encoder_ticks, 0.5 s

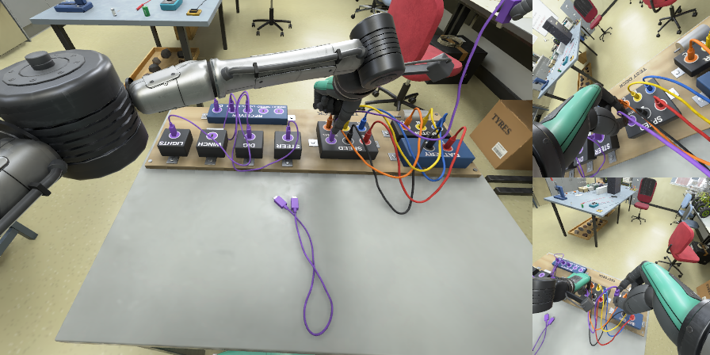R joints 100 77 -53 101 101 -81 37, 507 -303 313, 0 46 -89, 100 0 -1, 2, tips 15 35 125, 16 59 126, 7 45 65, -10 42 58, -22 41 53. L joints 98 -3 -87 73 51 -83 77, 568 -146 79, 1 1 -100, -100 0 -1, 0, tips 15 -40 124, 19 -53 125, 6 -45 63, -10 -43 56, -22 -41 51. Torso joints 198. Base. Head 0 40. Camera 161 0 399, 64 0 -77, 0 -100 0
3181,2919,1441,3198,3196,1131,2472,2,15,35,125,16,59,126,7,45,65,-10,42,58,-22,41,53,3167,2015,1056,2875,2623,1098,2920,0,15,-40,124,19,-53,125,6,-45,63,-10,-43,56,-22,-41,51,198,0,0,2048,2048,2502

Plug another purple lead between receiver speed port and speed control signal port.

3182,2917,1440,3196,3195,1130,2471,0,17,45,122,17,50,123,7,45,65,-10,42,58,-21,41,52,3156,2018,1048,2882,2618,1102,2927,0,17,-57,117,20,-35,117,6,-45,64,-11,-43,56,-21,-41,51,197,0,0,2048,2050,2501
